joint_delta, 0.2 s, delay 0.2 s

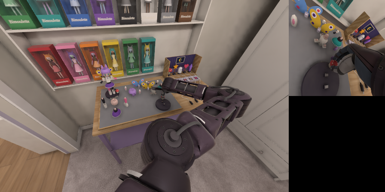R joints 98 132 -111 112 -137 64 -107, 149 -611 862, 0 -1 -100, 19 -98 1, 17, tips 13 24 104, 20 53 105, 5 54 106, -8 36 47, -18 35 42. Torso joints 616. Base. Head -68 43. Camera 80 -80 1348, 28 -67 -69, -93 -38 0

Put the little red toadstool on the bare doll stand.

R519501485492492501494485t502520493i499490497m499487494r500500500l501499501 T501 B500500500
